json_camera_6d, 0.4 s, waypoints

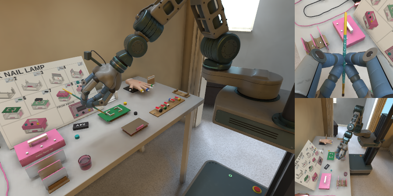R -216 12 600, -67 73 13, 27 8 96, 8, tips 0 -13 156, 15 0 156, 0 14 156, -14 0 156. Base. Camera 468, -3 -89 -46
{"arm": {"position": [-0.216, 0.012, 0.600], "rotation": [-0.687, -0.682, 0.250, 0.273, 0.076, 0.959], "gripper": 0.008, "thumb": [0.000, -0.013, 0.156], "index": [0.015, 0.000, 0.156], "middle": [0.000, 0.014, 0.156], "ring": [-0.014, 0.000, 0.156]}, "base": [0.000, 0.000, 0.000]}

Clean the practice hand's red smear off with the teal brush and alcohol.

{"arm": {"position": [-0.191, -0.040, 0.695], "rotation": [-0.605, -0.717, 0.346, 0.423, 0.078, 0.903], "gripper": 0.000, "thumb": [-0.001, 0.000, 0.149], "index": [-0.005, 0.000, 0.144], "middle": [-0.005, -0.006, 0.144], "ring": [0.004, 0.000, 0.146]}, "base": [0.000, 0.000, -0.001]}
